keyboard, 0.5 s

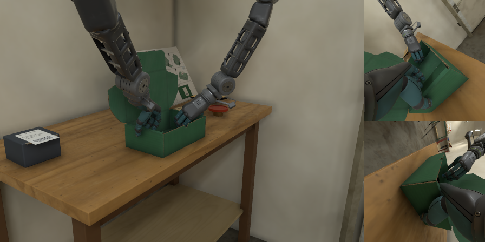R 12 398 1207, -45 79 41, -62 6 -78, 4, tips 12 38 123, 20 57 123, 4 57 124, -12 57 121. L -118 351 1024, -30 93 23, -58 2 -81, 47, tips 15 -21 125, 21 -92 125, 4 -74 125, -12 -77 122. Base. Camera 419, 0 30 96, 100 -1 0

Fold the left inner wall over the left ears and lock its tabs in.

R> x4 L> f4 i1 j2 x22 thumb 1 -6 -2 index 0 4 1 middle 0 2 -1
